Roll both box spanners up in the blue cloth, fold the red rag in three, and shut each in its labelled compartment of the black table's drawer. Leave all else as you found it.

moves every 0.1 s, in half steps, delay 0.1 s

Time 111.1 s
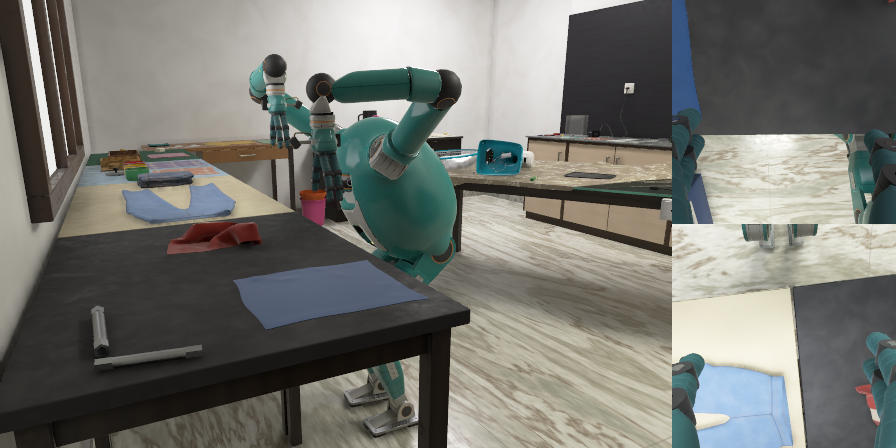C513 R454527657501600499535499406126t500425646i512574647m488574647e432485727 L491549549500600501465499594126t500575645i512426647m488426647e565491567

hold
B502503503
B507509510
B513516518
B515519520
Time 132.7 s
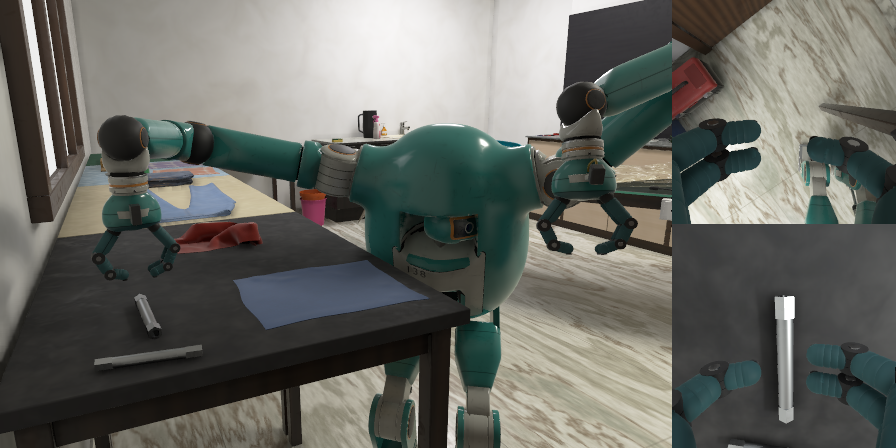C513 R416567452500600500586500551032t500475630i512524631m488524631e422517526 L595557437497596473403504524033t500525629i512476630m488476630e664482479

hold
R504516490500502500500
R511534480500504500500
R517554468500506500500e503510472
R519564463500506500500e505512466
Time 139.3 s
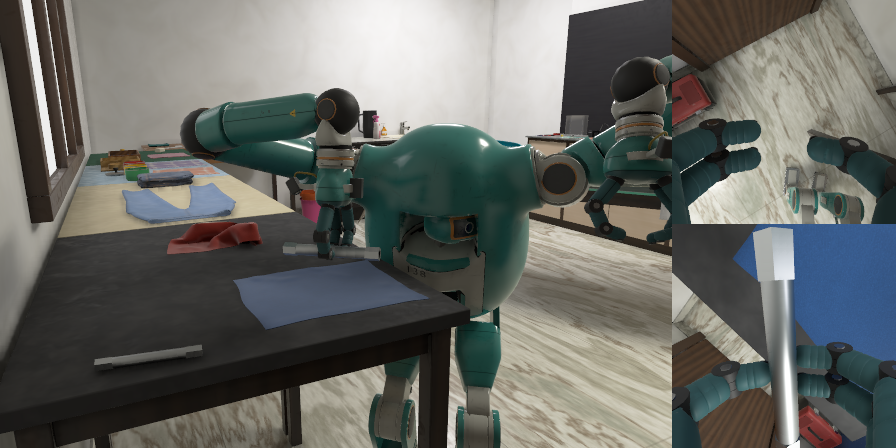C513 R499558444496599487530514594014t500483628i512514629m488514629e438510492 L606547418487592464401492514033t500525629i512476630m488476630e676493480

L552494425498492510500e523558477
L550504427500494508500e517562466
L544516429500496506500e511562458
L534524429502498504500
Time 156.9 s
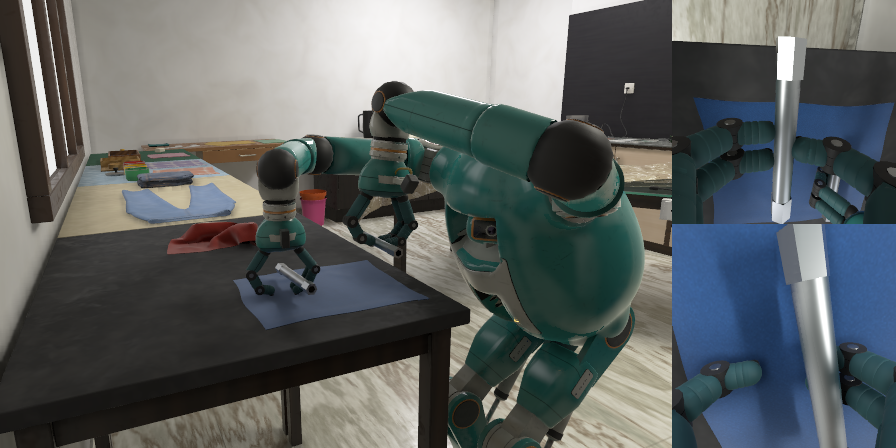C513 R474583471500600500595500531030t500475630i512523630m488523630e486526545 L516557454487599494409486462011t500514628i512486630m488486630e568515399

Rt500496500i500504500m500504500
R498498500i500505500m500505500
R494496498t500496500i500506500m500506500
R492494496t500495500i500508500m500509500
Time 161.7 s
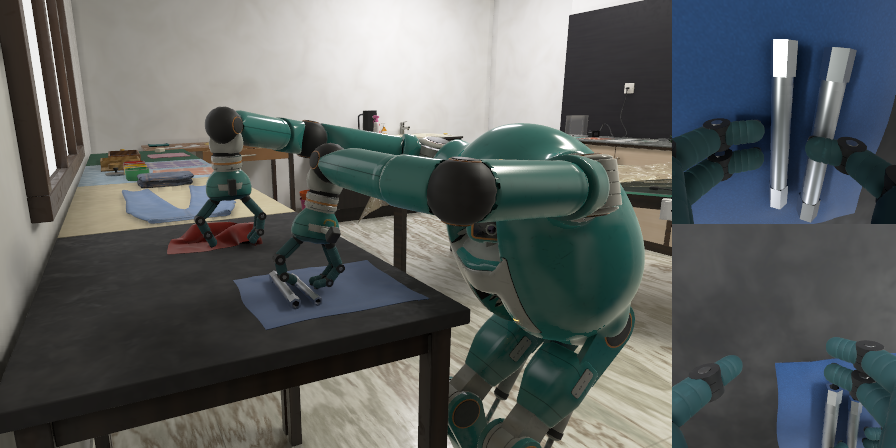C513 R446565501500600500592499538064t500459640i512540641m488540641e483519565 L483579474476597490411474463029t500524630i512478630m488478630e542527419

R506502486 L483454458504500490500t500499500
R515510460e505498472 L472468429506500484500e506490492
R524518441 L464482411509500480500e506492492
R526518439 L461492401511500478500e500494500
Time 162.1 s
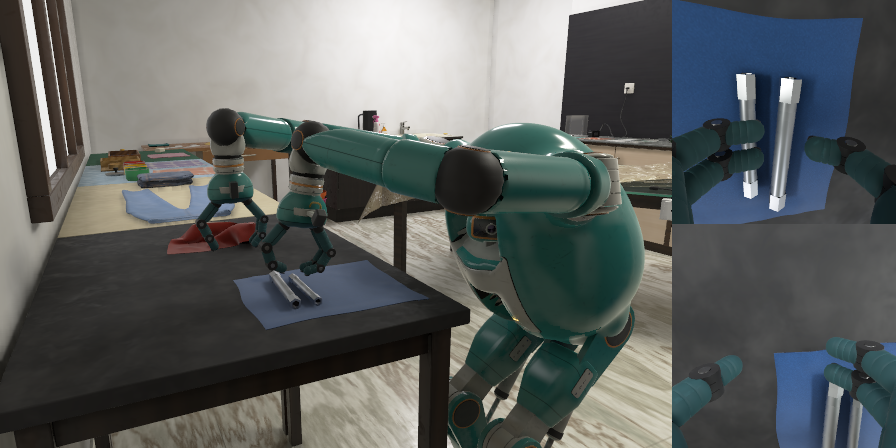C513 R448566496500600500592500538064t500459640i512540641m488540641e483519562 L479571463485599493409483462029t500523630i512478630m488478630e544524418

R519514455 L463492405511500480500
R509502474 L468490423506500484500
L477498445504500488500
L487498472
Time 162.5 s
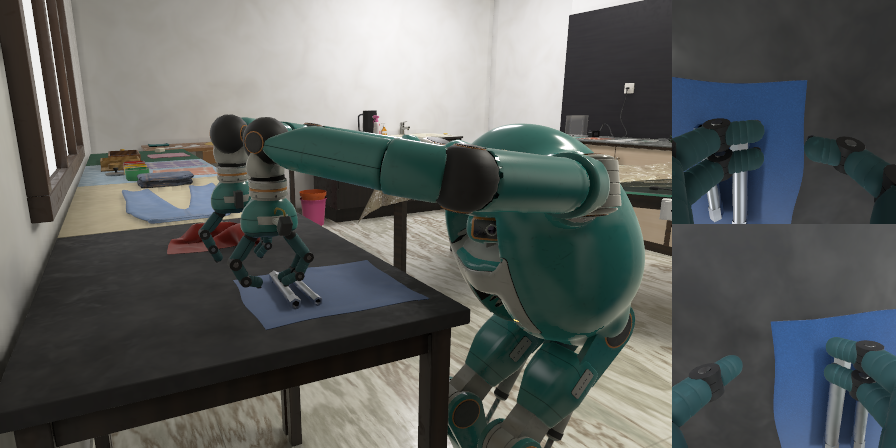C513 R451569487500600501592499538064t500459640i512540641m488540641e485520554 L471570445499600500408499461028t500523630i512478630m488478630e543523420

L496500490
R502500500
hold
Lt500501500i500499500
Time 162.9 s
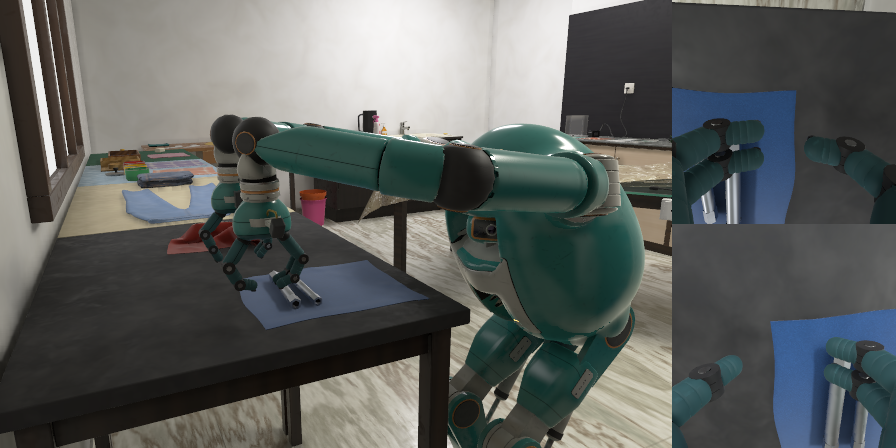C513 R452569487500600500592499538064t500459640i512540641m488540641e484520554 L470570442500600500408500461028t500523630i512478630m488478630e542523421

Lt500506506i500493506m500494506
Lt500520514i500478515m500478515
Lt500537516i500461516m500460516
Lt500542510i500457509m500457509
Lt500530502
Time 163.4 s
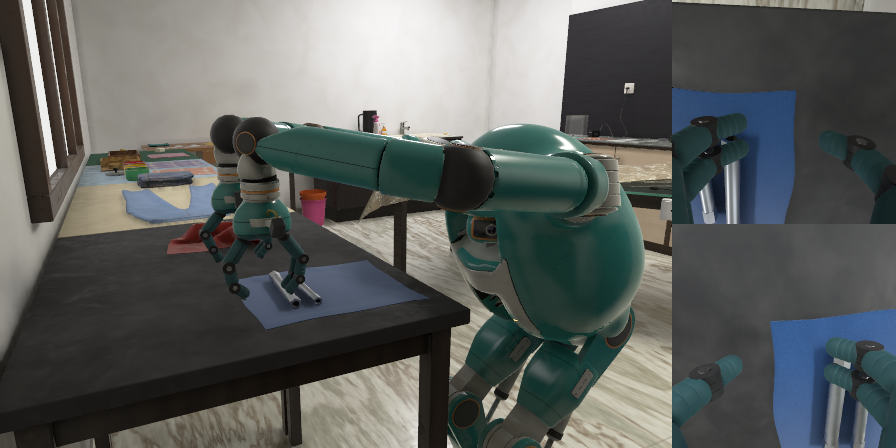C513 R451569487500600500592499538064t500459640i512540641m488540641e484520554 L470570442500600500408500461070t500543644i512456645m488456645e542523421

Lt500516498m500485498
Li500496499m500495499
hold
Rm500501500 Lt500501500i500499500
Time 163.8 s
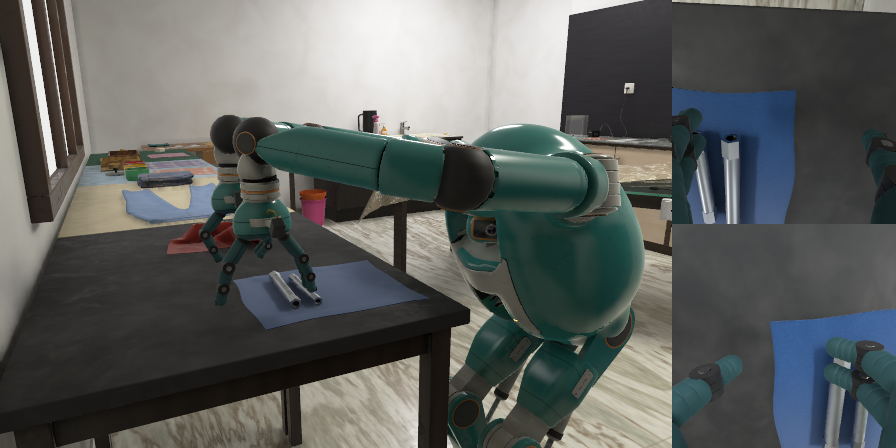C513 R451569487500600500592499538064t500459640i512540641m488540641e484520554 L470570442500600500408500461126t500574646i512427647m488427647e542523421

Rt500495504i500505503m500505503
Rt500484507i500512505m500512505
Rt500476506i500526506m500522506
Rt500476503i500526503m500527503
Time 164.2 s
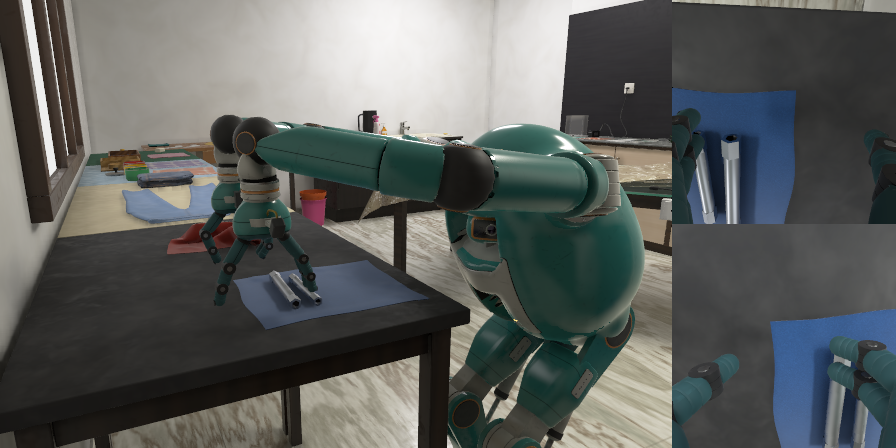C513 R451569487500600500592499538076t500452644i512546644m488545644e484520554 L470570442500600500408500461126t500575646i512426647m488426646e542523421

Ri500516501
Rt500492499i500509499m500511499
Rt500494498
Rt500497499
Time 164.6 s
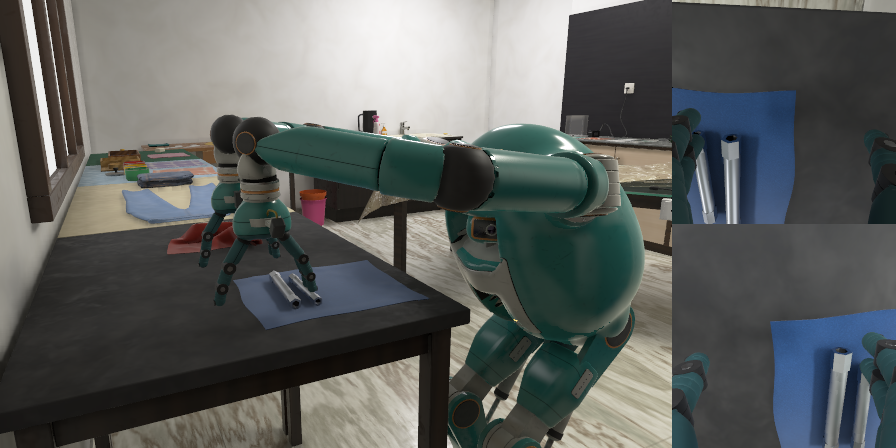C513 R451569487500600500592499538126t500428646i512571647m488572647e484520554 L470570442500600500408500461126t500575646i512426647m488426646e542523421

hold
Rt500507500i500494500m500494500 L500502500t500494500i500506500m500506500
R500506500t500513500i500488500m500488500 L500506500t500488500i500512500m500512500
R500510500500498500500t500512500i500488500m500489500 L502510500500500498500t500489500i500511500m500512500
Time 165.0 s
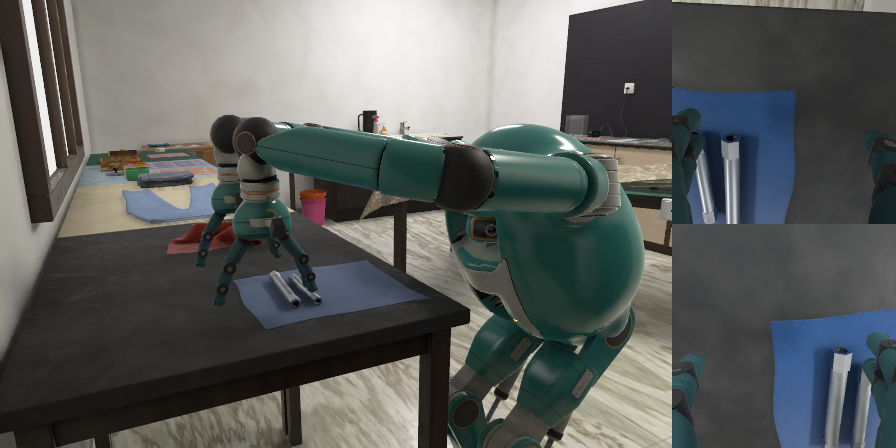C513 R451569487500600500592499538126t500427646i512572647m488572647e484520554 L470570442500600500408500461126t500573646i512428647m488428647e542523421

R500512500t500509500i500489500m500489500 L502510498t500491500i500511500m500511500
R500510498500500498500t500506500i500489500m500489500 L500510498t500493500i500511500m500511500
R500510498t500505500i500489500m500489500 L500510498502500498500i500511500m500511500
R500510498500500498500t500505500i500489500m500489500 L502512498t500495500i500511500m500511500
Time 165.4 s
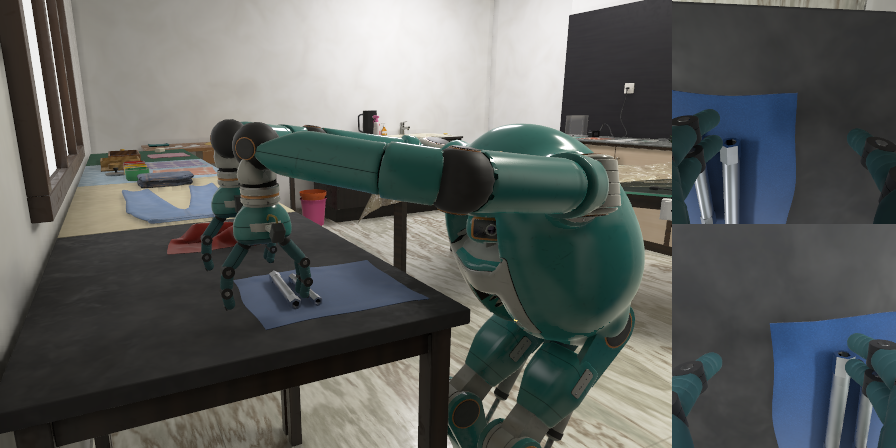C513 R451571487501600500592499539099t500441646i512557647m488557647e484521554 L471572442501600500408501461100t500560646i512443647m488443647e542524421

R500510500t500506500i500489500m500489500 L502512500t500494500i500511500m500511500
R502510500t500508500i500488500m500489500 L502510500t500492500i500511500m500512500
R502510500502500498500t500508500i500488500m500489500 L502510498500500498500t500491500i500511500m500512500
R500512500t500509500i500488500m500488500 L500510498t500491500i500512500m500512500
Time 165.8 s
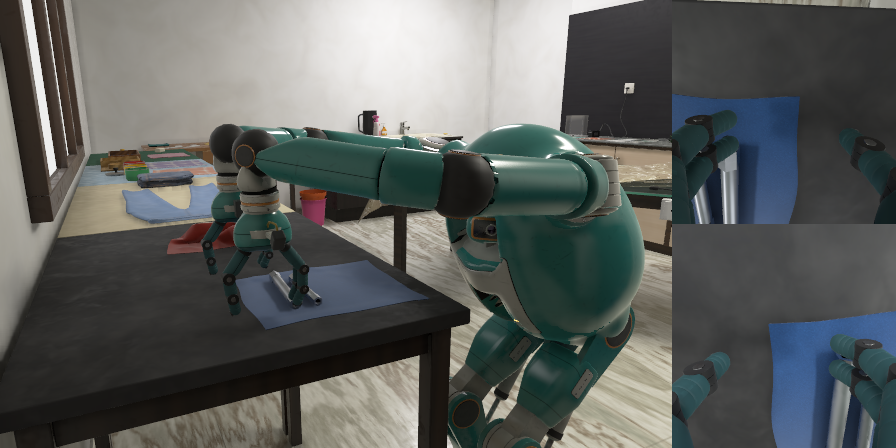C513 R452573487502600500592498539078t500448646i512543647m488543647e484523553 L471574442502600501408502461080t500553646i512456647m488457647e542525420

R500512500t500509500i500488500m500488500 L500510498500498498500t500491500i500512500m500512500
R500510500500498498500t500509500i500494500m500489500 L502510498t500491500i500511500m500510500
R500510500t500510500i500494500m500494500 L502512500500500498500t500491500i500506500m500505500
R500512498t500512500m500496500 L500514500t500489499i500504499m500504499
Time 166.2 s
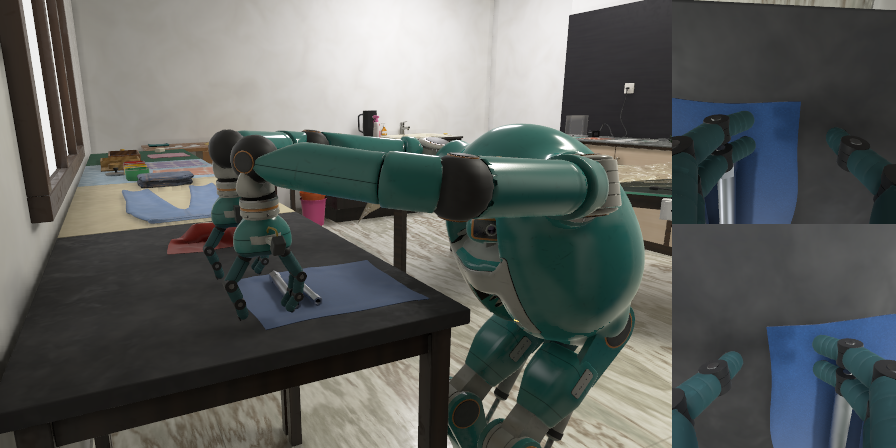C513 R452575487503600501592496540054t500459646i512530647m488530647e484524553 L471576441503600501408503460055t500542646i512470647m488470647e542526420

R500518498i500499500 L500520500t500488500m500502500
R500524500t500510498i500490498m500491498 L500522500502500500500t500495499i500506499m500506499
R500522500t500504500i500499500m500499500 L500520498i500501500m500501500
R500516500t500502500m500501500 L502518500t500494499i500502500m500503500
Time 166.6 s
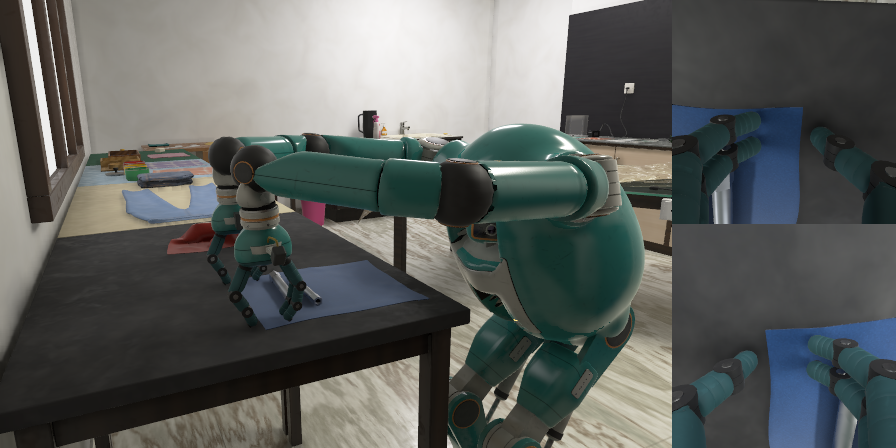C513 R452579487504600501592496540037t500471646i512526647m488525647e484526553 L471580441504600501408504460038t500530646i512474646m488474646e542528420

R502516500502500498500 L502518500t500484496i500509497m500509497
Lt500476493i500515495m500516495
Lt500501501i500497501m500496501
Lt500512504i500490503m500489503
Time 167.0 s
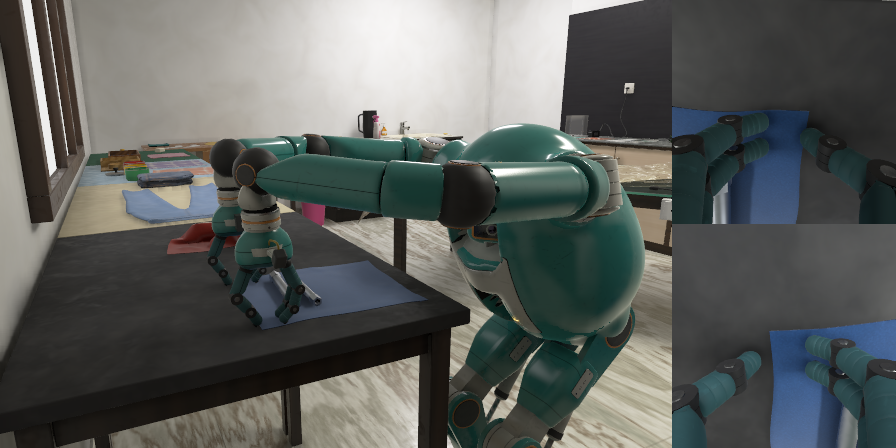C513 R452579487503600501592497539035t500473645i512525647m488525647e484526553 L471581442503600502408503460017t500517642i512483644m488483644e542529420

Rm500501500 Lt500518506i500485505m500485505
Rt500501501 Lt500515504i500488503m500487503
Ri500502500 Lt500514504i500491503
Lt500513503i500493502m500493501
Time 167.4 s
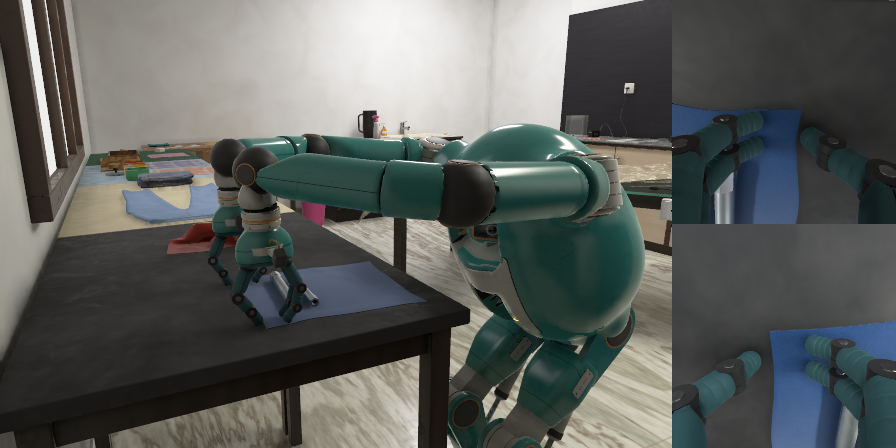C513 R452579487502600501592497539036t500472645i512525647m488526647e484526553 L472580442503600502408504461032t500523644i512474646m488474647e542529420

Lt500512503i500495501
Lt500512502m500498500
Ri500499500 Li500498500m500501500
R500514500 L498516496
R500510500e502494494 L498514496i500501500m500503499
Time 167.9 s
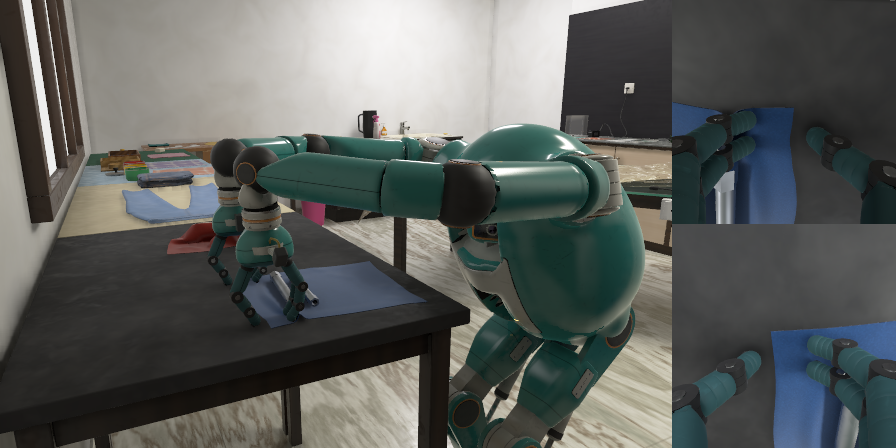C513 R452579487502600501592498539036t500473645i512527647m488526647e484526553 L472580442503600502408503461041t500527645i512470647m488469647e542528420

R502508502t500503500i500498500m500498500e502494500 L500512496t500500501i500505499m500506499
R504508502t500512497i500492498m500491498 L502512498t500497500i500506499m500506499
R506510502t500521493i500485496m500484496 L504512498t500496501i500506500m500505500
R508508502t500530487i500477492m500477492 L506512500t500495500i500505500m500505500
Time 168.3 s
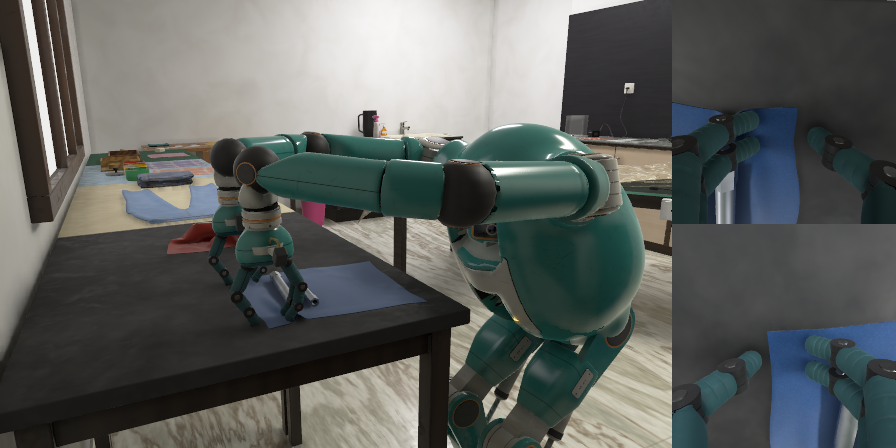C513 R452579487503600501592497540031t500475645i512524646m488523646e484525553 L472580442502600502408503461037t500528645i512473647m488474647e542528420

R506504504t500521491i500482494m500482494 L508512500i500505500m500505500
R504502502t500513495i500487496m500487496 L510512502t500494500i500505500m500505500
R504500502t500508497 L510512502t500495500i500505500m500505500
R504500502t500506499i500492498m500491498 L510512502t500495500i500505500m500505500
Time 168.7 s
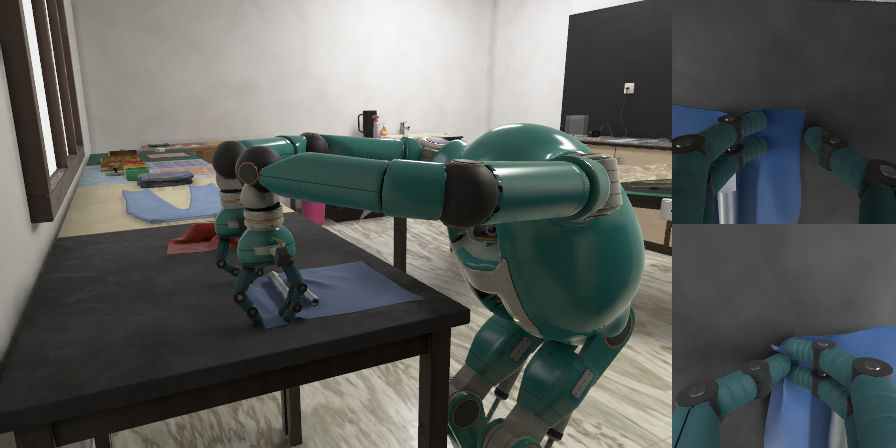C513 R453580487504600502592496540000t500496638i512509642m488508642e484526554 L472580442502600501408503460029t500525646i512479647m488479647e543528419

R504502502t500511496i500488496m500488496 L508512502t500495500i500505500m500505500
R504502502 L508512502t500495500i500505500m500505500
R506502502t500518490i500482492m500482492 L510512502t500495500i500505500m500505500
R506504502t500520488i500480490m500480490 L510512502500500496500t500495500i500505500m500505500
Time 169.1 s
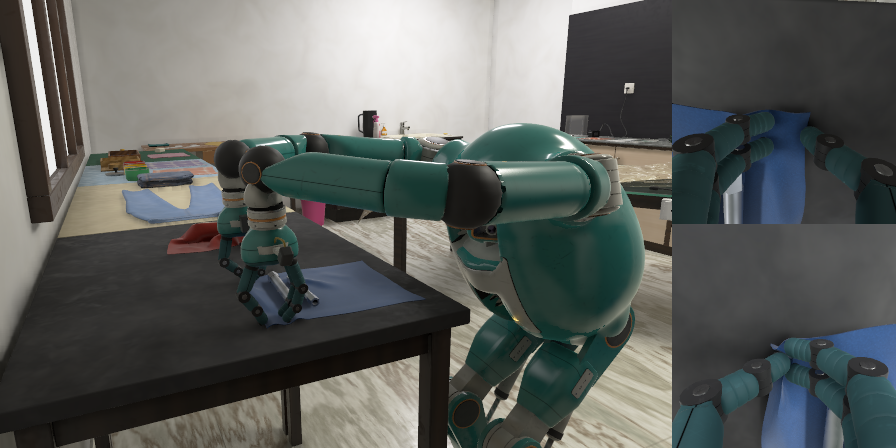C513 R454580488504600502592496540000t500496640i512508644m488508644e483525555 L474580442502600502408503460020t500521646i512485647m488485647e544528418

R506504502t500520487i500480490m500480490 L508512502t500495500i500505500m500505500
R506504502t500521487i500480490m500480490 L508512502t500495500i500505500m500505500
L508512502t500495500i500505500m500505500
Lt500495500i500505500m500505500
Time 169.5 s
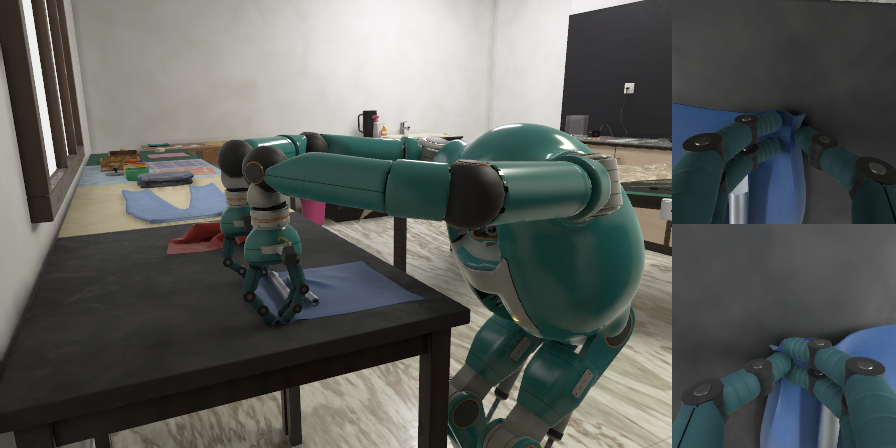C513 R456580488504600502592496540000t500497640i512507644m488507644e483525556 L475580443503600501408503460009t500517645i512491647m488491647e544528417

Rm500479489 Lt500495500i500505500m500505500
Ri500480489 Lt500495500i500505500m500505500
R502498502 L504506500t500495500i500505500m500505500
R504490502 L506498502t500495500
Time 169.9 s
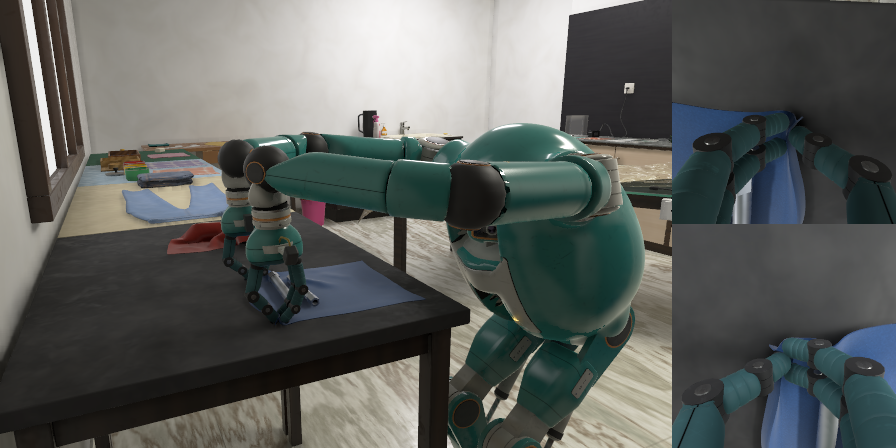C513 R456580488504600502592496540000t500497640i512507644m488507644e483525556 L475580443503600501408503460000t500513646i512496647m488496647e544528417

R508478504 L510486504t500494500
R512468504 L512472504t500486494i500510495m500511495
R512468504 L512466504t500474485i500521489m500522488
R510474504 L510472504t500466476i500528483m500529482
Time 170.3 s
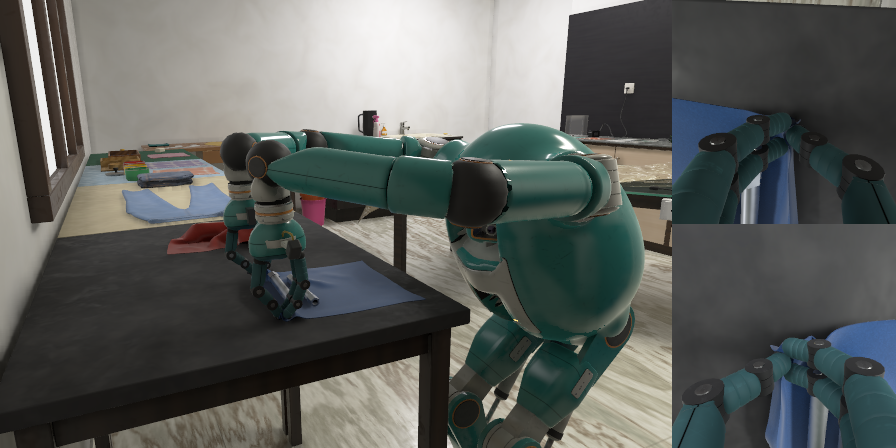C513 R458576489504600502592496540000t500497641i512507644m488507644e483523558 L477577444504600501408504460000t500510647i512498647m488497648e545527416

R506482504 L508482504
L504492502
Lt500468478i500525484
hold
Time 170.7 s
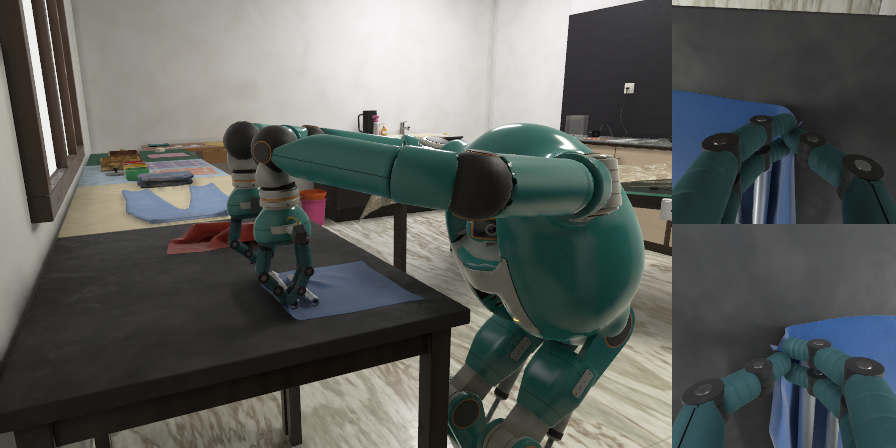C513 R459572490504600502592496540000t500497641i512507644m488507644e483521559 L479573445504600502408504460000t500508645i512501646m488499647e546525415

hold
R512494504 L512494504
R526488511 L526488511
R541478519 L541480519
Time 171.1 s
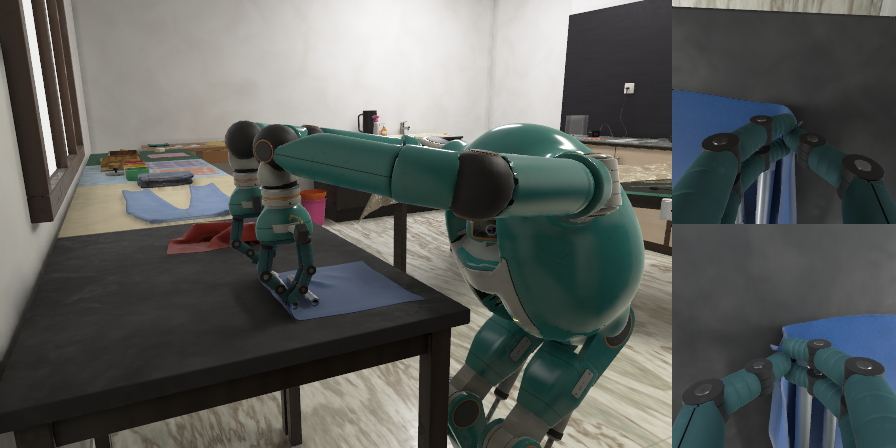C513 R461571490504600502592495540000t500497641i512507644m488507644e483521559 L481572445504600502408504460000t500508645i512501646m488499647e546524415

R551476523e499482538 L551476523
R555484524e499482536 L555482524
R553496523 L553496523
R551510521 L549512523
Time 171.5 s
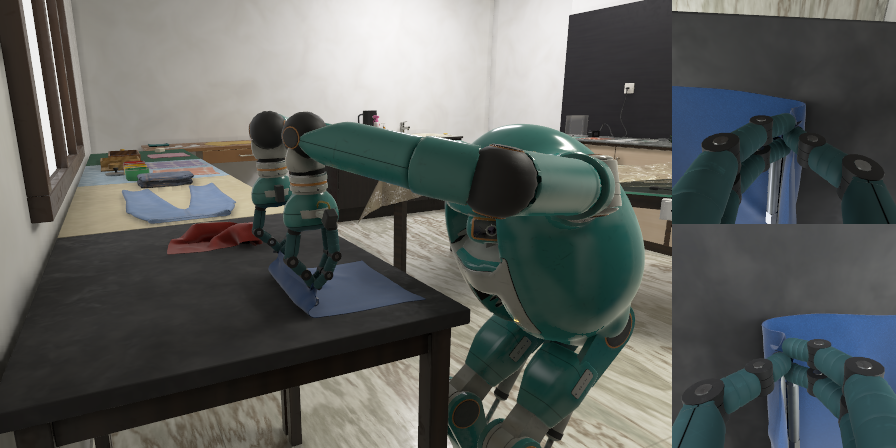C513 R472567495504600502592496540000t500497641i512507644m488507644e483518567 L492568450503600501408504460000t500508645i512501646m488499647e552523410

R545524519 L545524519
R538530517 L538528515
R530532513 L530530513
R520526509 L520528509
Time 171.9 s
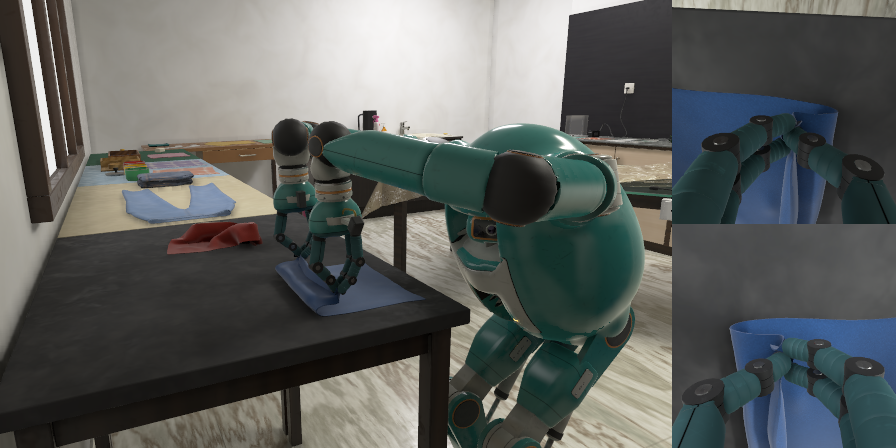C513 R481572499504600502592496540000t500497641i512507644m488507644e482520573 L501573454504600502408504460000t500508645i512501646m488499647e556524405

R512518506m500480489 L512520506i500524484m500526483
R508510504t500511493i500489494m500488494 L508510504t500479486i500513491m500515490
R506504502t500492502i500506500m500506500 L506504502t500501496i500491498m500493497
R506500502t500478505i500518502m500518502 L506500502t500517500i500477501m500478500
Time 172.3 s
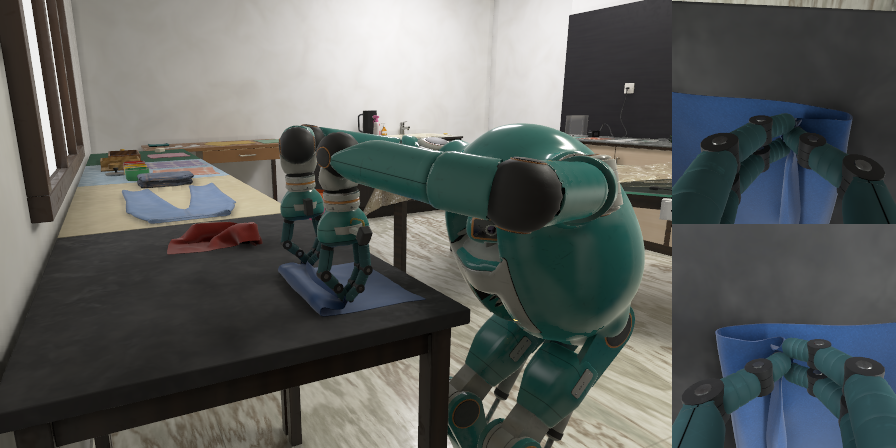C513 R484575501504600502592495540000t500496641i512507644m488507645e482522574 L503576455504600502408504460000t500508645i512500646m488498646e557526404

R506500502t500475505i500520502m500520502 L506500502t500520501i500473501m500475500
R512502504t500482503 L512502506t500518502i500478501m500479501
R522502509t500493501i500506501m500506501 L522502511t500507501i500490501m500491501
R536500515t500499500e504488516 L536500515i500498501
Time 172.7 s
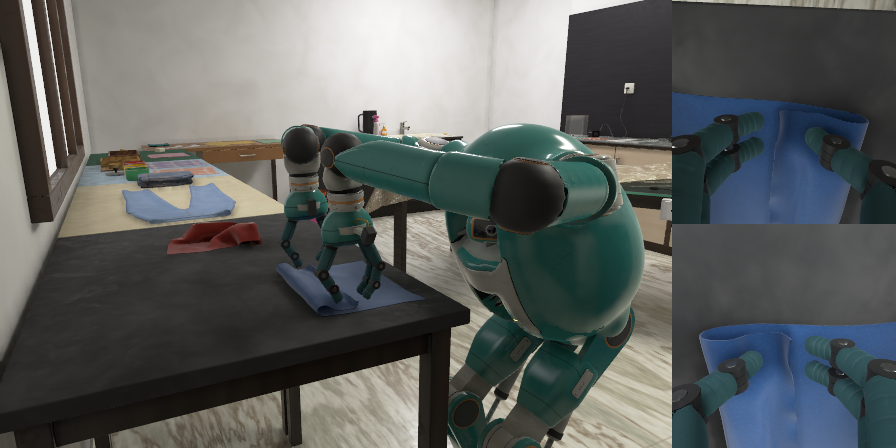C513 R486576501504600502592495540036t500473645i512526646m488526646e482522575 L506577456504600502408505460036t500527645i512474646m488474646e558526403

R547498521e504486516 L547498519i500501500
R563488526 L561490526m500501500e518488488
R573480528500500500500 L573480530e520476489
R579470530 L577470532
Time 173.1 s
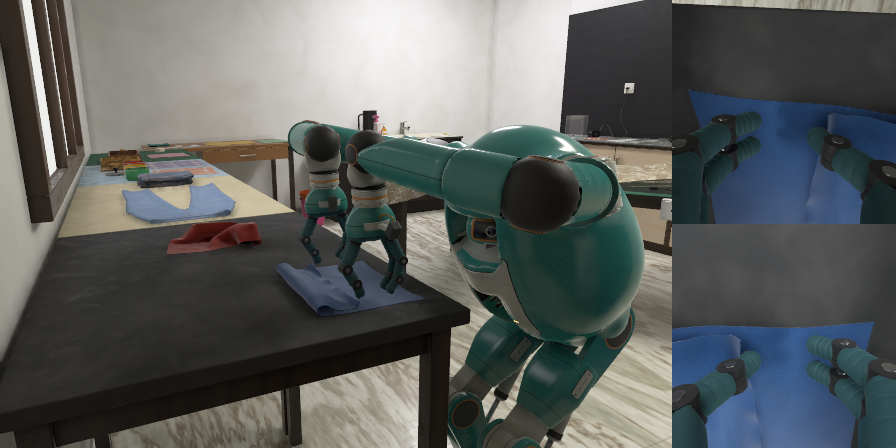C513 R498574506504600502592496540036t500473645i512526647m488526647e482519579 L517575461504600502408504460037t500528646i512474646m488473647e561525401

R579474530 L577474530
R565476526 L563478526
R547482519 L546484517
R524492509 L524490509
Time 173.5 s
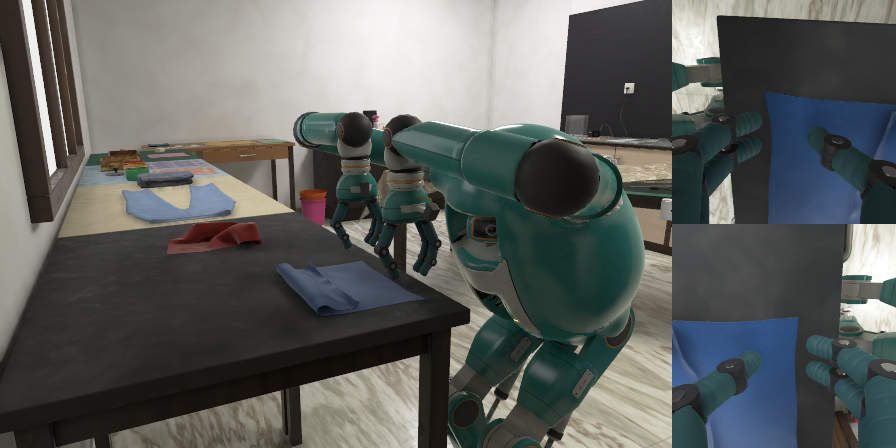C513 R513569512504600502592496540036t500473645i512526647m488526647e483514581 L532570467504600502408504460037t500528646i512474646m488474647e565520399

R508498502
L500500500
L500500500498500500500
hold
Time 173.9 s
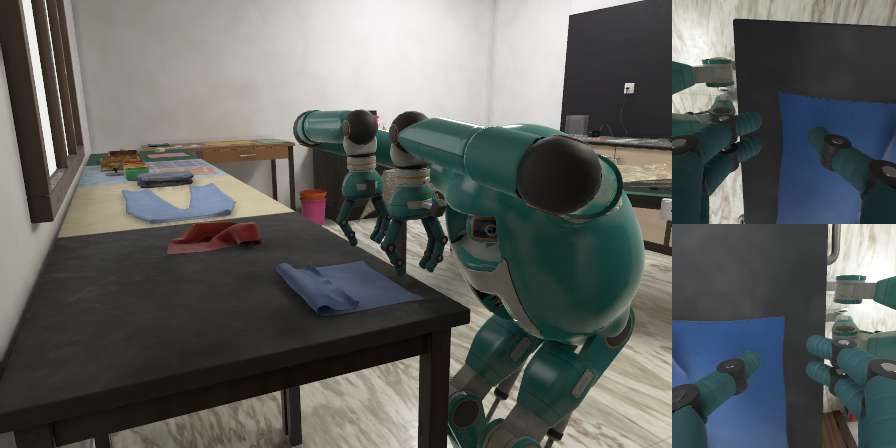C513 R515568513504600502592495540036t500473645i512526647m488526647e484514581 L534569467504600502408505460037t500528646i512474646m488474647e566519399

L500500502500500500500
R498504500 L500504500
R496516498498498502500 L498518498500500502500
R492532498498498504500 L498534496498498504500
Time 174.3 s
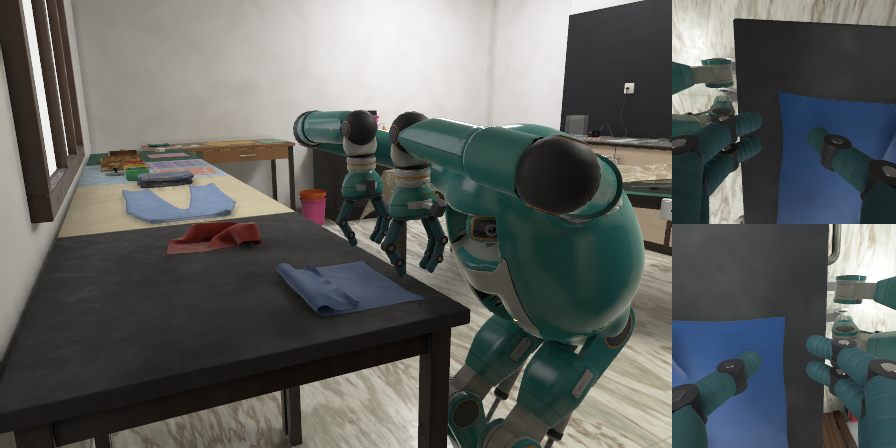C513 R515569513504600502592496540036t500473645i512526647m488526647e483514581 L534570467504600502408504460037t500528646i512474646m488474647e566519399

R490546500498498506500 L498544496498498506500
R490550498498498506500 L498548496498498506500
R494540498 L498540496
R498528500 L500528500
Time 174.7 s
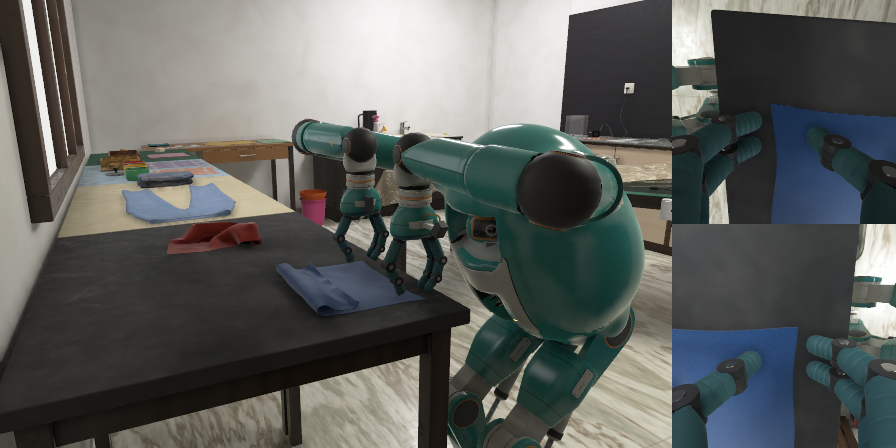C513 R513578512500600500591499541036t500473645i512526647m488526647e482519581 L534579466500600500409500459037t500528646i512474646m488474647e566524398

L500514500
R500508500
L500512500
R498508500500500500500
Rt500503500i500498500m500499500 Lt500497501i500502501m500502501
R496508500t500510497i500492498m500493498 L498512500t500493498i500505499m500505499
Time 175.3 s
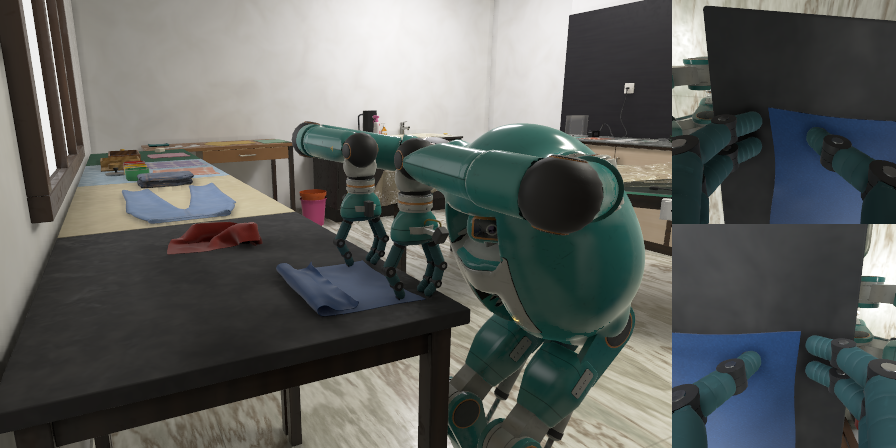C513 R513580512500600500591500542036t500473645i512526646m488525646e482520581 L534580466499600500409499459036t500527645i512474646m488474646e566525398

R494508498t500521492i500484495m500484495 L496512498t500483495i500512497m500513497
R492508496t500530486i500476491m500475491 L494512496t500474489i500521493m500521493
R492504496t500527487i500478492m500477492 L494510496t500475489i500521493m500521493
R494500498t500517492i500484494m500484494 L494506496t500479489i500520493m500520493
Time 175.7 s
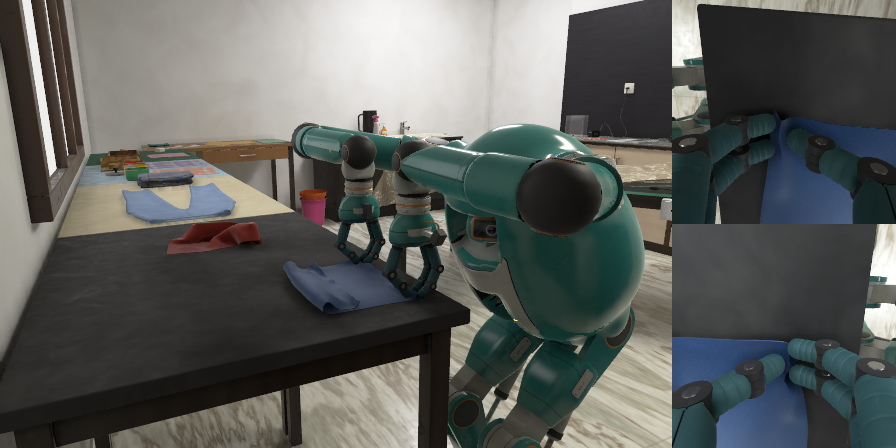C513 R512581512500600500591500541000t500496636i512507640m488508641e482521581 L533581466500600500409500459000t500507638i512489642m488489642e566526398

R496500500t500510497i500490498m500489497 L494500498t500487495i500513496m500513496
R496502498t500507498i500494499m500490497 L494502498t500489496i500511497m500512497
R494502498t500507498i500497500m500490497 L494502496t500486494i500513495m500514495
R492502498t500506498i500497500m500490497 L494504496
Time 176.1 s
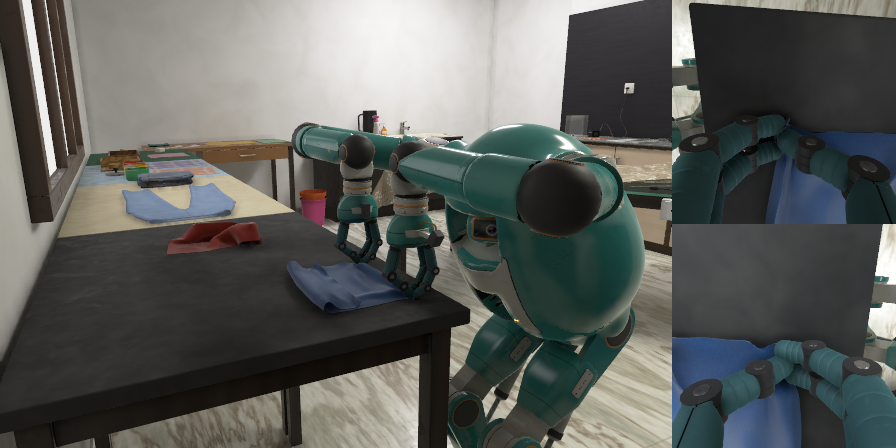C513 R511580511500600500591500541000t500498638i512501640m488507642e482521581 L532581466500600500409500459000t500504639i512493643m488492643e566526398

R492502498t500509496i500494498m500488496 L492504496t500484491i500516493m500516493
R492504498t500515491i500488494m500482492 L492504496t500482490i500518492m500519492
R492504498t500517490i500487493m500480491 L492506496t500482489i500518491m500519491
R492504498t500517489i500487493 L494506496t500481488i500518491m500519491
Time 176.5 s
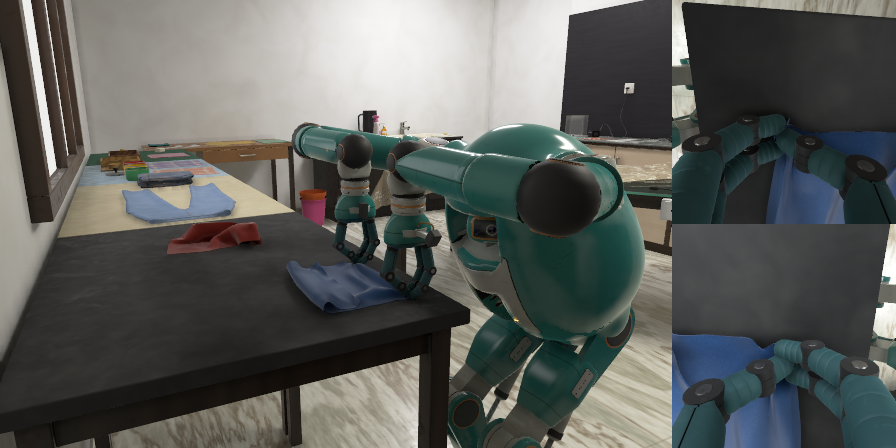C513 R510580511500600500591500542000t500499639i512500641m488507643e482521581 L531581465500600500409500459000t500503640i512493643m488493644e566526398

R494506498t500518489m500480490 L494506494i500519491m500520491
Ri500487494m500480490
R496506500i500487493 Li500519490m500520490
Rm500479490 Lt500480487
R496504500t500518488i500486492 L498504498i500519490
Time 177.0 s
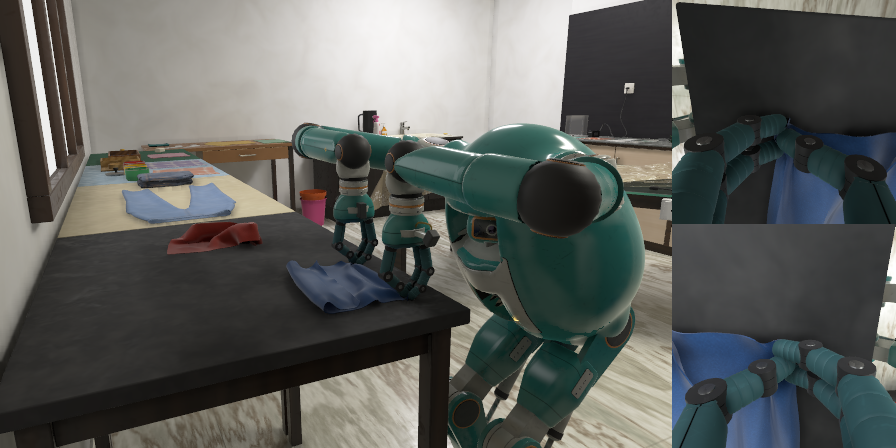C513 R509580510500600500591500542000t500500639i512500642m488506644e482521581 L530581465500600500409500459000t500503640i512494644m488493644e566526398

R494496500m500479489 L494496496
R492486498t500519488m500479489 L492486494m500520490
R488476498e504482502 L490474494e502478504
R488470496i500485492 L488468494
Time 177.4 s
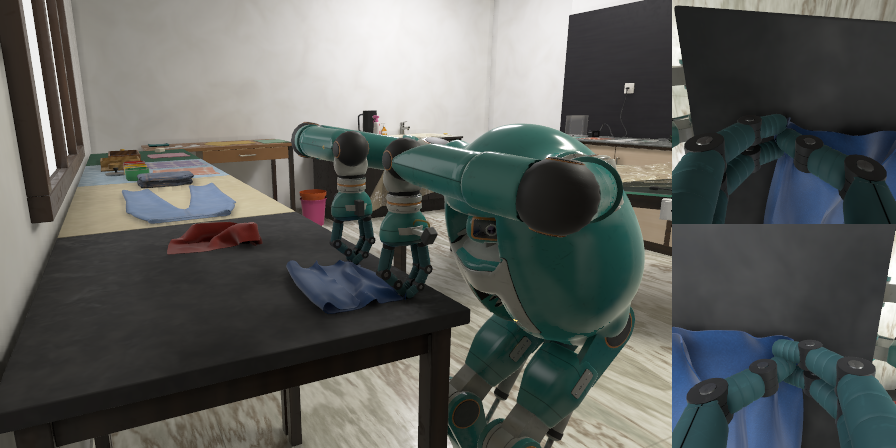C513 R508578510500600500591500542000t500501639i512499642m488502643e482520581 L529579464500600500409500459000t500503640i512494644m488494644e566526398

R490470496t500516489i500484492m500488494 L490470496
R492476496 L492478496
R494486496t500517489i500483491 L494486498
Rt500518488m500490494 L498494500
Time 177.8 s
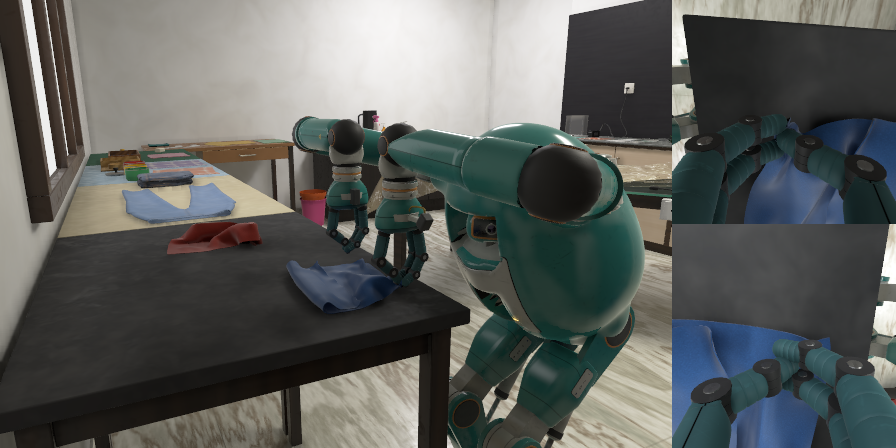C513 R505572509500600500591500541000t500503639i512500642m488493640e483517581 L526573463500600500409500459000t500503640i512494644m488494644e566522399

R500500500
Rt500518487i500482490m500489494
hold
Rt500512492i500487494m500493497
Rt500510493i500490495m500496498
R504498502t500498499i500501500m500507502
R508496504t500480503i500518503m500522505
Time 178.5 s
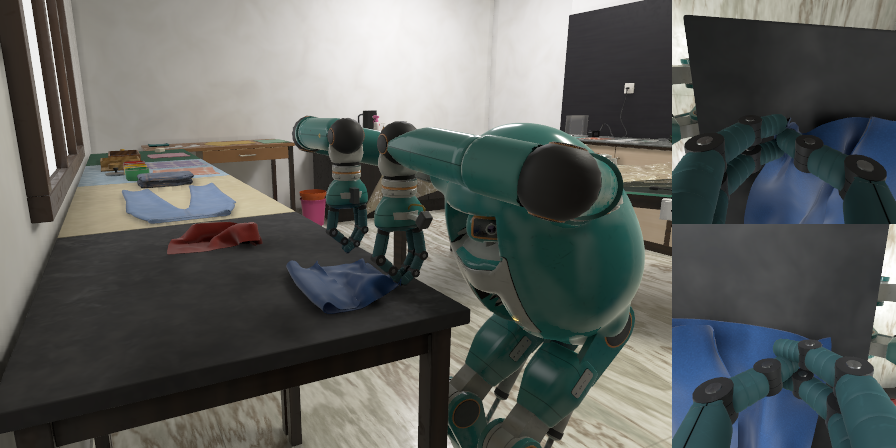C513 R505572509500600500591500541000t500503640i512500643m488494641e483517581 L526573463500600500409500459000t500503640i512494644m488494644e566521399

R510494504t500472505i500523504m500530506
R512494504t500470506i500525504m500528507 L502502500
R514494506m500526506
R514494506t500491501
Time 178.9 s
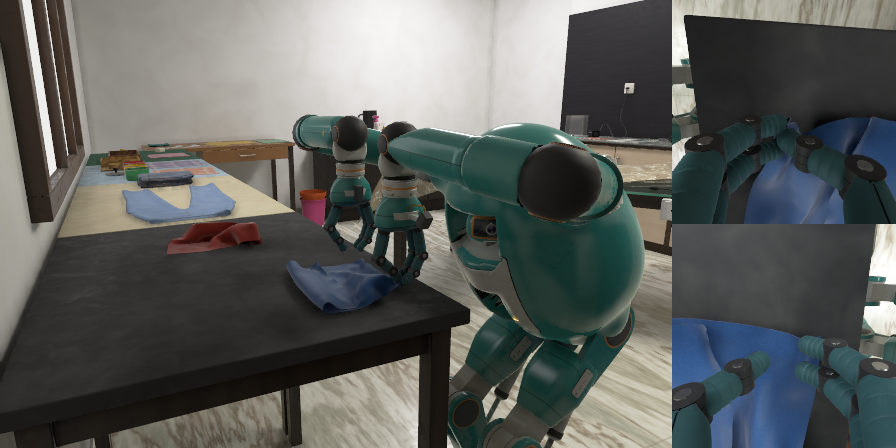C513 R508571510500600500591500541027t500476644i512523647m488519647e483516581 L527573463500600500409500459000t500503640i512494644m488494644e566522399

R512494506t500498500m500505500
R514494506
R514492506i500500499
R512492506
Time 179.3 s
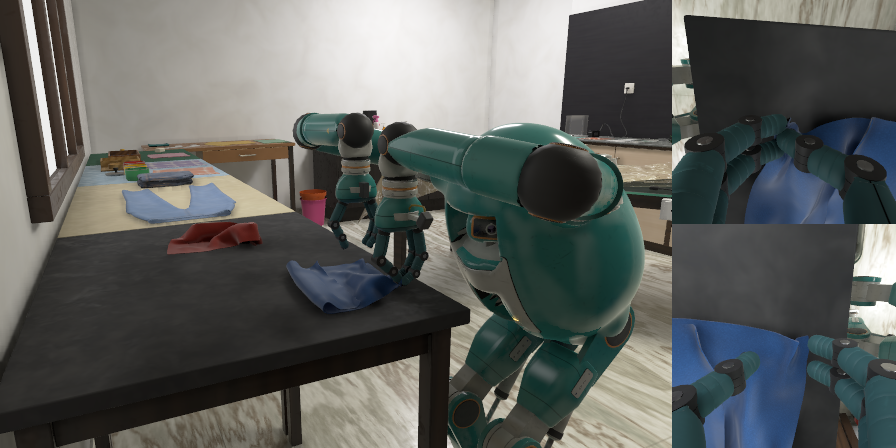C513 R511569512500600500591500541038t500472645i512527647m488527647e483515581 L527573463500600500409500459000t500503640i512494644m488494644e566522399

R510494504t500501501i500499500
R508498502
Ri500499500m500499500
hold
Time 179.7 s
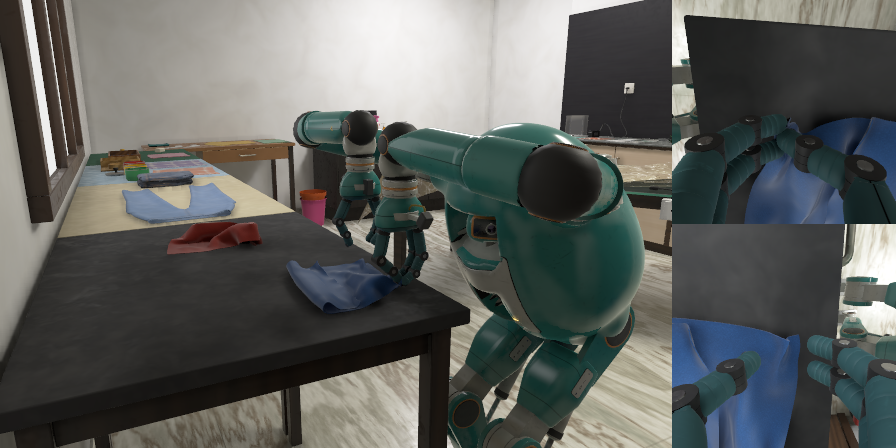C513 R513568512500600500591500541037t500473645i512527647m488527647e483514582 L527573463500600500409500459000t500503640i512494644m488494644e566522399

hold
R506516492
R512534484
R515546480500502500500
R512550482
